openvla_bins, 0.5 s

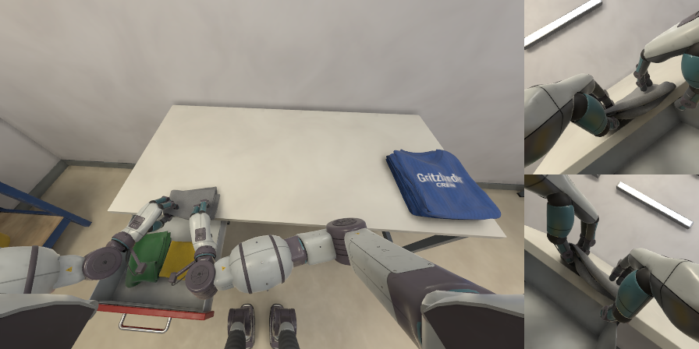R -228 171 701, -12 -8 99, -14 -99 -9, 65, tips 21 15 153, 30 101 155, 6 101 155. L -359 146 696, 18 3 98, -25 97 2, 6, tips 23 -46 153, 30 -73 154, 6 -72 155. Base. Head 0 55. Camera 1489, 0 -57 -82

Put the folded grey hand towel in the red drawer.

128 133 136 128 128 128 138 128 128 128 128 128 128 127 127 128 128 128 128 128 128 128 0 128 128 128 128 128 128 128 128 128 128 128 128 128 128
